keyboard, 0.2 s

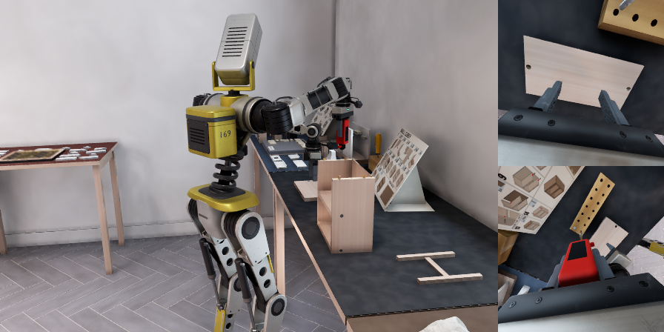R 397 364 1907, 0 100 1, -64 1 -77, 42. L 271 558 1919, 0 100 0, 9 0 -100, 70. Base. Camera 1432, -1 25 97, 100 3 0

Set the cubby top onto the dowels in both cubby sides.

R> x10 L> f14
